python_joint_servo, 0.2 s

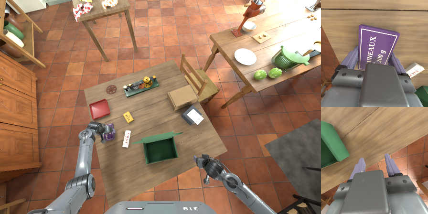R joints -41 44 -22 122 -10 -57 57, 182 -264 137, 21 0 -98, 1 -100 0, 60. L joints 1 14 16 62 -31 -63 24, 371 427 15, 0 0 -100, 23 -97 0, 85. Torso joints 659. Base. Head 0 69. Camera 216 0 986, 36 0 -93, 0 -100 0
right.servo_j([-0.708, 0.773, -0.381, 2.131, -0.182, -0.998, 0.988])
right.gripper.move(0.060)
left.servo_j([0.015, 0.247, 0.285, 1.079, -0.541, -1.106, 0.424])
left.gripper.move(0.085)
torso.move(0.659)
base.move(0.000, 0.000, 0.000)
head.move(-0.001, 1.199)

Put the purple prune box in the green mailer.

left.servo_j([0.014, 0.247, 0.284, 1.081, -0.541, -1.106, 0.425])
left.gripper.move(0.082)
head.move(0.002, 1.199)
